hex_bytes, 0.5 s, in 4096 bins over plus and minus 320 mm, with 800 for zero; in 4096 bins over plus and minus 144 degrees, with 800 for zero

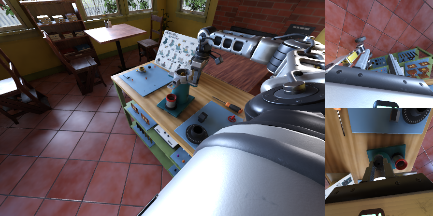R 183 360 548, 0 100 1, -57 0 -82, 25. L -392 338 -3, 0 100 -1, -21 1 98, 52. Base. Head -42 47. Camera 1341, 0 73 68, 100 0 0

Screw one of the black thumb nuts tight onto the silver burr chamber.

801803801800805B91E0880080080080080080087B800800800800800
